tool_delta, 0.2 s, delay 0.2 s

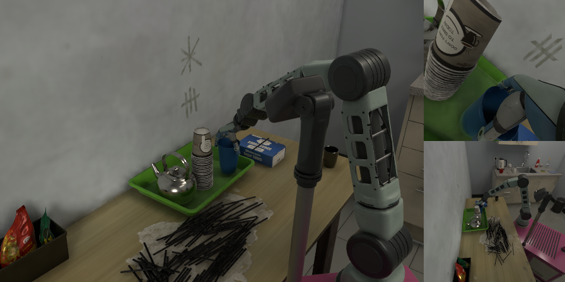R 53 737 1308, 0 100 0, -76 0 65, 81, tips 13 -10 103, 18 84 105, 3 83 106, -11 81 102, -23 80 90. Camera 852, 0 48 88, 100 0 0

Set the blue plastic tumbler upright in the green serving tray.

R500500512500500500485t500517503i499489501m501496500r501497500l500499500
